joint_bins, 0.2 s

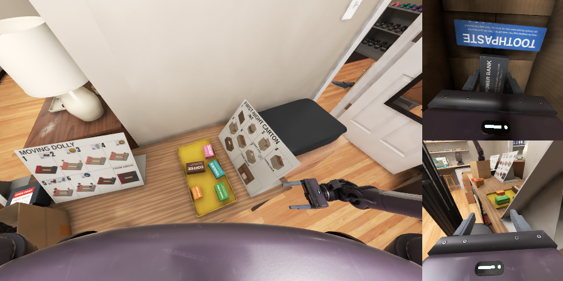R joints 63 77 -131 80 9 79 -147, 286 -327 132, -3 98 -21, 100 4 0, 80. L joints 65 96 -133 72 -23 19 20, 131 680 25, 0 1 -100, 84 54 0, 56. Torso joints 798. Base. Head 0 54. Camera 126 1 750, 59 0 -81, 0 -100 0

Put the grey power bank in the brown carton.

128 128 128 128 128 128 128 185 128 128 128 129 128 127 128 123 128 128 128 128 128 128
